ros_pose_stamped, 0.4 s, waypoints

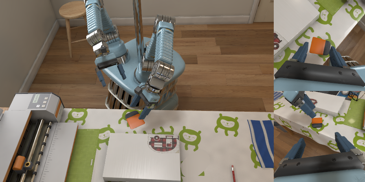R 395 322 111, 21 79 -58, 98 -19 10, 94. L 415 515 76, 52 -16 -84, -20 -98 7, 67. Camera 824 1091 976, -39 -55 -74, -76 65 -7
right_pose: {position: {x: 0.3954, y: 0.3223, z: 0.1114}, orientation: {x: -0.670, y: -0.583, z: -0.382, w: 0.257}}
right_gripper: {position: 0.0940}
left_pose: {position: {x: 0.4145, y: 0.5153, z: 0.0759}, orientation: {x: 0.955, y: -0.086, z: 0.277, w: 0.060}}
left_gripper: {position: 0.0670}

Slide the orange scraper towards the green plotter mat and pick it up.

right_pose: {position: {x: 0.4147, y: 0.4395, z: 0.0695}, orientation: {x: -0.714, y: -0.555, z: -0.341, w: 0.258}}
left_pose: {position: {x: 0.3887, y: 0.5271, z: 0.1306}, orientation: {x: 0.898, y: -0.316, z: 0.303, w: 0.051}}
left_gripper: {position: 0.0938}
